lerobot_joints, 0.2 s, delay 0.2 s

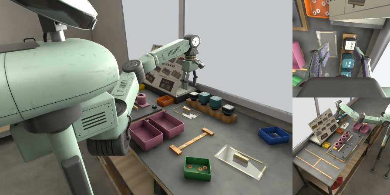R joints -51 106 83 58 79 105 76, 814 222 136, -1 0 -100, 100 7 -1, 74. Torso joints 582. Base. Camera 96 -447 514, 48 77 -42, 83 -55 -7
{"j1.pos": -51.2, "j2.pos": 106.3, "j3.pos": 82.7, "j4.pos": 58.5, "j5.pos": 79.4, "j6.pos": 105.2, "j7.pos": 76.5, "grip.pos": 61, "t1.pos": 581.9, "forward.pos": 0.0, "left.pos": 0.0, "turn_left.pos": 0.0}

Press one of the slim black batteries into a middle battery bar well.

{"j1.pos": -44.9, "j2.pos": 105.1, "j3.pos": 84.5, "j4.pos": 49.5, "j5.pos": 81.7, "j6.pos": 103.8, "j7.pos": 85.2, "grip.pos": 61, "t1.pos": 581.9, "forward.pos": 0.0, "left.pos": 0.2, "turn_left.pos": 0.0}
